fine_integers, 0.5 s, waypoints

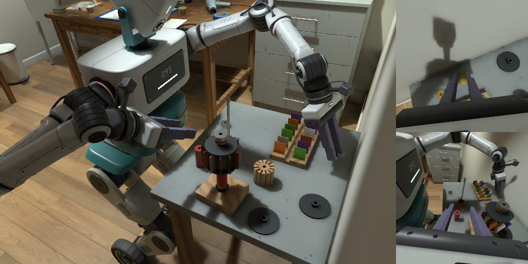R 306 -158 184, 20 81 -55, 97 -24 0, 50. L 651 84 46, 42 -10 -90, -24 -97 0, 27. Base. Camera 686 -653 652, -44 65 -61, 85 51 -7
30590,-15795,18352,-18488,-14395,-10003,5000,65141,8371,4569,29909,-3705,6758,2707,0,0,0

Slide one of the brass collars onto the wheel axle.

30561,-15798,18364,-18489,-14397,-10008,5000,51917,4972,15579,29595,-4762,6594,0,2,-1,-2
